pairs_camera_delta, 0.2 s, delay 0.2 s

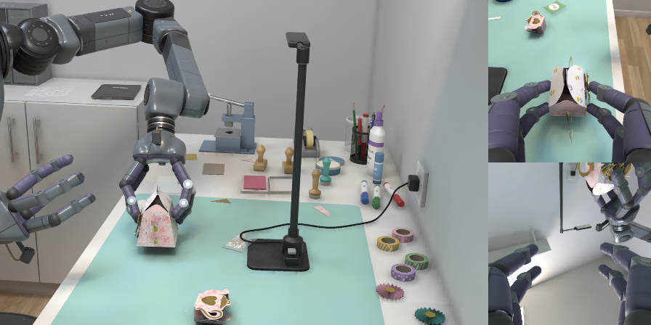R -305 32 1197, 84 -49 21, -36 -23 90, 108, tips 22 -64 176, 22 63 176, -22 63 176, -22 -64 176. L -180 106 1378, 0 94 -33, -100 0 -1, 62, tips 22 41 176, 22 -40 176, -22 -44 176, -22 41 175. Camera 623, 3 -95 -32

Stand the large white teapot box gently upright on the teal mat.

R: position x=+0 y=+0 z=+0 grip=+1 thumb thumb_x=+0 thumb_y=+0 thumb_z=+0 index index_x=+0 index_y=+0 index_z=+0 middle middle_x=+0 middle_y=+0 middle_z=+0 ring ring_x=+0 ring_y=+0 ring_z=+0 | L: position x=+0 y=+7 z=+3 rotation rx=+0.1 ry=-0.2 rz=+0.0 grip=-15 thumb thumb_x=+0 thumb_y=-3 thumb_z=-1 index index_x=+0 index_y=+6 index_z=-1 middle middle_x=+0 middle_y=+7 middle_z=-1 ring ring_x=+0 ring_y=-6 ring_z=-1
